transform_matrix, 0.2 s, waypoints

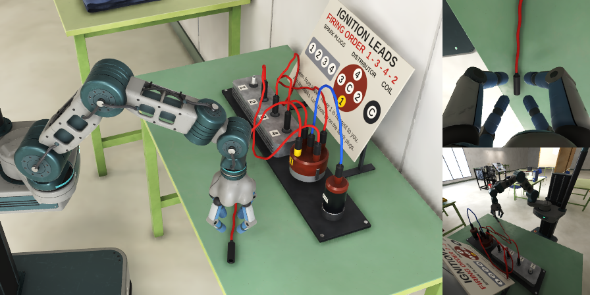R 583 -238 92, -1 0 -100, 61 -79 0, 44, tips 0 -32 157, 32 0 158, 0 32 157, -31 0 157. Base. Camera 477 -1246 1204, 6 75 -65, 100 -8 0
matrix: 0.793 0.609 -0.008 0.583 0.609 -0.793 0.000 -0.238 -0.006 -0.004 -1.000 0.092; gripper: 0.044; thumb: 0.000 -0.032 0.157; index: 0.032 0.000 0.158; middle: 0.000 0.032 0.157; ring: -0.031 0.000 0.157
base: 0.000 0.000 0.000

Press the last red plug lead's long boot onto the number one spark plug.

matrix: 0.789 0.615 -0.003 0.582 0.615 -0.789 -0.008 -0.240 -0.007 0.004 -1.000 0.065; ring: -0.032 0.000 0.157
base: 0.000 0.000 0.001
